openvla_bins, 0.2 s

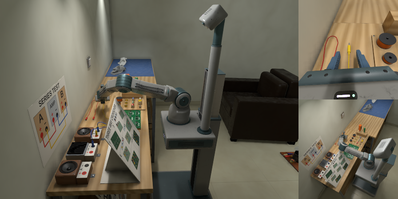R -390 6 1707, -18 18 97, 98 -9 20, 45. Base. Camera 779, 1 -91 -42

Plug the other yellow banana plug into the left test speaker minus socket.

127 128 131 126 130 128 65 128 128 128
